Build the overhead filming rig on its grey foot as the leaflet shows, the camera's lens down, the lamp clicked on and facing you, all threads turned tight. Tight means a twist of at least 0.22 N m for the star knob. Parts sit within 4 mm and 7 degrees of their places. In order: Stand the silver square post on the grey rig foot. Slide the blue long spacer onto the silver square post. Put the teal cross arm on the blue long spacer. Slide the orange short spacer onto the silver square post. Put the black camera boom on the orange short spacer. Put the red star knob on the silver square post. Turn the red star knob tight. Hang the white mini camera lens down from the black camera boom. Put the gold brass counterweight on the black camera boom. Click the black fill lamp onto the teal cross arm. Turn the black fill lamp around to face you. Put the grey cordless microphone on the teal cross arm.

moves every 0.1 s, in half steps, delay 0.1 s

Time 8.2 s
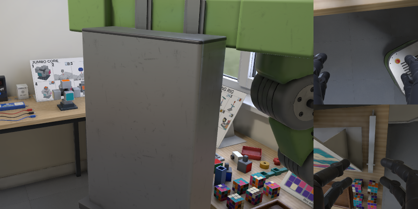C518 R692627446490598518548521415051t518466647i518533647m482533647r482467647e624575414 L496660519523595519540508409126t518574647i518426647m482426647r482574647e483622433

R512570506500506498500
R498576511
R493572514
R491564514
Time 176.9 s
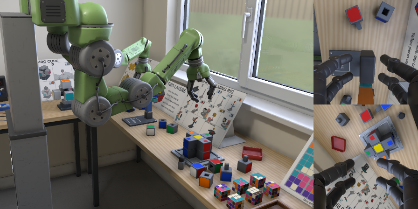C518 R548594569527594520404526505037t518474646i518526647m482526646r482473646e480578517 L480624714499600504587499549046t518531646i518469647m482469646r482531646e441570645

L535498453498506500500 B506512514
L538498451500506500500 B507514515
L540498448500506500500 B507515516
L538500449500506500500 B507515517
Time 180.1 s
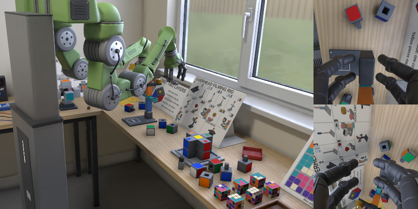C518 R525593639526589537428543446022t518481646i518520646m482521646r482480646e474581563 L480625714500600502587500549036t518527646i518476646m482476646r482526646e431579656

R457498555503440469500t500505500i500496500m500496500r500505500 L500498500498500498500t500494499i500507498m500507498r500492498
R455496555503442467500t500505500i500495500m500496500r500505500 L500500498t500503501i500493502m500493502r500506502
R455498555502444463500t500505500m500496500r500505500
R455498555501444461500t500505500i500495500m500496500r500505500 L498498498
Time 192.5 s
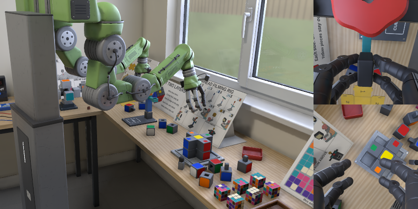C518 R549616599531594486458500409049t518467647i518532646m482532647r482468647e478585557 L480625715502600502413502450019t518517645i518482646m482482646r482517646e432588658

L501502496498500500500t500501499i500499499m500499499r500501499
L502498498t500502500i500499499m500499499r500501499
L500478498498500500500t500503500i500497500m500497500r500503500
L494456499t500503500i500497500m500497500r500503500
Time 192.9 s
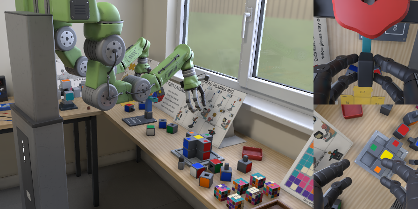C518 R549616599531594486458500409052t518466647i518534646m482534646r482466647e478585557 L480625715502600501413502450024t518520645i518480646m482480646r482519646e432588659

L473448508502500500500m500498500
L449454520504500499500i500498500m500498500r500503500
L423474532510500498500t500501501i500498501
L404494538516500497500t500502501m500498500r500502500
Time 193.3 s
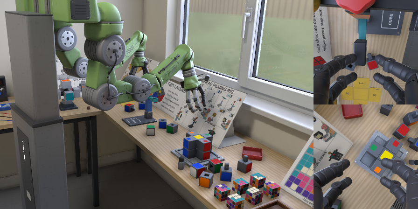C518 R549616598531594486458500409052t518466647i518534646m482534646r482466647e478585557 L473615718503600503414504450029t518522645i518477646m482477646r482523646e429583660

L396510538518500496500i500498500
L394516532518500496500i500499500m500499501r500501501
L395524525520498496500
L396532519520498496500
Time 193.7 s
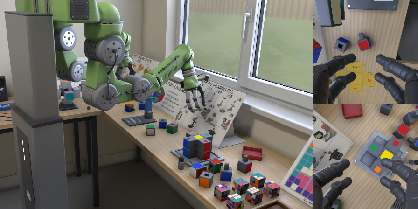C518 R549616599531594486458500409052t518466647i518534646m482534646r482466647e478585557 L451618727506598516414514451033t518524646i518475646m482475646r482524646e417591657

L398538512520500498500
L403542505518500498500
L424536501514500497500
L448526497510500498500
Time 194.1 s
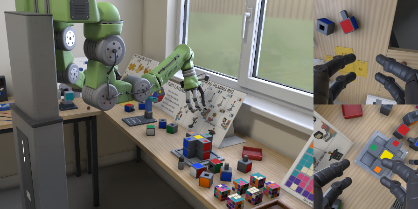C518 R549616599531594486458500409052t518466647i518534646m482534646r482466647e478585557 L430626730509595529415523453033t518524646i518475647m482475647r482525647e404605650

L475514497
L493504497
hold
hold
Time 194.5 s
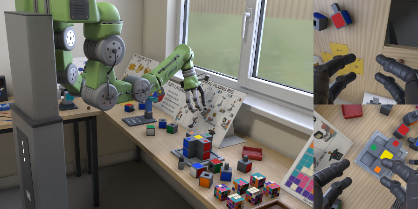C518 R549616599531594486458500409052t518466647i518534646m482534646r482466647e478585557 L426629730510594532415525454033t518524646i518475647m482475647r482525647e400610646

B500501500
B503509500
B509522500
B515535500
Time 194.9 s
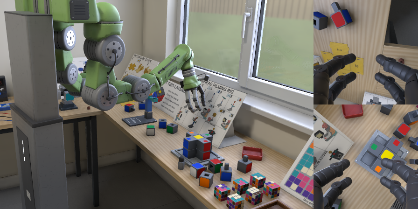C518 R549616600531594486458501409052t518466647i518534646m482534646r482466647e477585559 L425628731510594533415525454033t518524646i518475647m482475647r482525647e400610647

B518543500
B517544500
B514536500
B509522501
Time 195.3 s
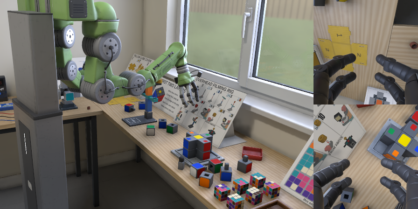C518 R543616621531594485458499409052t518466647i518534646m482534646r482466647e472585576 L419630751510594532415524454033t518524646i518475647m482475647r482525647e395609665

hold
hold
hold
hold
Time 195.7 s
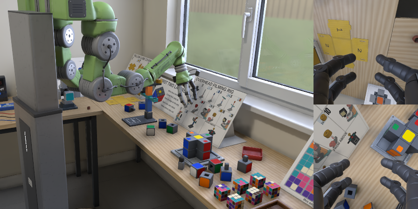C518 R542616622531594486458500409052t518466647i518534646m482534646r482466647e470585581 L419628753510594533415525454033t518524646i518475647m482475647r482525647e393610670

hold
hold
hold
L499496494
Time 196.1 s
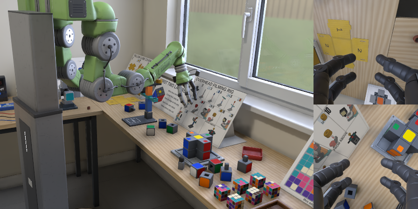C518 R542616623531594486458500409052t518466647i518534646m482534646r482466647e471585582 L418629754510594532415525454033t518524646i518475647m482475647r482525647e393609670

hold
hold
R501506479506510501500
R503514456514522499500
